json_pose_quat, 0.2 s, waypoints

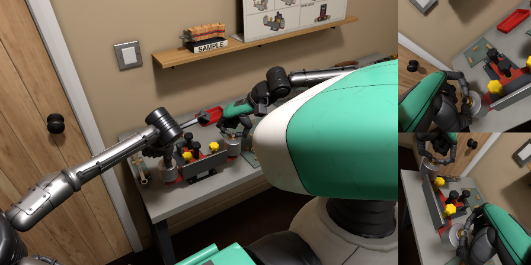R 472 -89 134, 1 0 -100, 78 62 1, 5, tips 18 32 106, 18 61 108, 7 43 68, -9 40 60, -21 40 54. L 477 136 135, 0 -1 -100, -100 -1 0, 4, tips 16 -32 106, 27 -58 108, 6 -44 68, -9 -40 60, -21 -41 54. Base. Camera -24 263 627, 71 -34 -62, -46 -88 -5
{"right": {"position": [0.472, -0.089, 0.134], "rotation": [0.005, 0.433, 0.901, 0.003], "gripper": 0.005, "thumb": [0.018, 0.032, 0.106], "index": [0.018, 0.061, 0.108], "middle": [0.007, 0.043, 0.068], "ring": [-0.009, 0.040, 0.060], "little": [-0.021, 0.040, 0.054]}, "left": {"position": [0.477, 0.136, 0.135], "rotation": [0.002, 0.712, -0.702, 0.003], "gripper": 0.004, "thumb": [0.016, -0.032, 0.106], "index": [0.027, -0.058, 0.108], "middle": [0.006, -0.044, 0.068], "ring": [-0.009, -0.040, 0.060], "little": [-0.021, -0.041, 0.054]}, "base": [0.000, 0.000, 0.000]}

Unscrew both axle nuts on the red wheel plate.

{"right": {"position": [0.472, -0.090, 0.134], "rotation": [0.005, 0.436, 0.900, 0.004], "gripper": 0.011, "thumb": [0.018, 0.029, 0.106], "index": [0.017, 0.066, 0.108], "middle": [0.007, 0.043, 0.071], "ring": [-0.009, 0.040, 0.062], "little": [-0.021, 0.040, 0.056]}, "left": {"rotation": [0.001, 0.705, -0.709, 0.004], "gripper": 0.010, "thumb": [0.016, -0.030, 0.106], "index": [0.023, -0.065, 0.108], "middle": [0.006, -0.044, 0.072], "ring": [-0.009, -0.040, 0.062], "little": [-0.022, -0.041, 0.056]}, "base": [-0.001, 0.000, 0.000]}
